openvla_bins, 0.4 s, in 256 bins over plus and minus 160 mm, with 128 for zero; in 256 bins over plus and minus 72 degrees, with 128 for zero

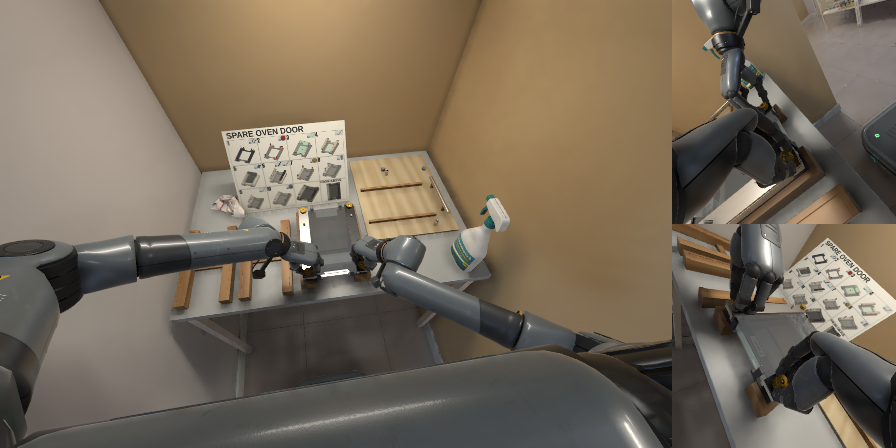R 81 121 782, 0 58 82, -64 -63 44, 13, tips 15 32 123, 25 62 125, 6 59 124, -13 42 57. L -86 141 769, 0 57 82, -100 6 -4, 13, tips 18 -33 123, 25 -62 124, 6 -62 124, -13 -42 58. Base. Camera 760, 0 -57 -82

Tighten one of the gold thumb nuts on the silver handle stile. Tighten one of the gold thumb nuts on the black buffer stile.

128 128 127 128 166 182 1 128 128 128 128 128 128 128 128 128 128 128 128 128 127 127 127 165 182 0 128 128 128 128 128 128 128 128 128 128 128 128 128 128 128
